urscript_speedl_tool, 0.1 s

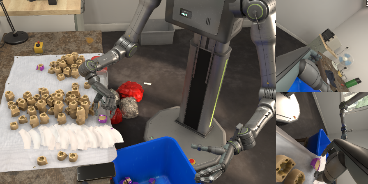R -139 1130 1156, -12 77 -63, 98 0 -19, 38, tips 18 17 148, 18 94 149, 7 52 88, -12 48 79, -25 46 71. L 262 1002 773, -100 8 0, 0 -9 100, 114, tips 18 13 147, 25 -124 148, 5 -124 149, -15 -125 145, -33 -123 122. Camera 1915, 2 65 76, 100 -3 0

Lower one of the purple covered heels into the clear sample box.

speedl(in_tool([0.022, -0.002, 0.045, 0.00, 0.00, 0.00]), a=5) # right
rq_move(170) # right
set_thumb([0.000, 0.000, 0.000]) # right
set_index([0.000, 0.000, 0.000]) # right
set_middle([0.000, 0.000, 0.000]) # right
set_ring([0.000, 0.000, 0.000]) # right
set_little([0.000, 0.000, 0.000]) # right
speedl(in_tool([0.000, 0.000, 0.000, 0.00, 0.00, 0.00]), a=5) # left
rq_move(0) # left
set_thumb([0.000, 0.000, 0.000]) # left
set_index([0.000, 0.000, 0.000]) # left
set_middle([0.000, 0.000, 0.000]) # left
set_ring([0.000, 0.000, 0.000]) # left
set_little([0.000, 0.000, 0.000]) # left
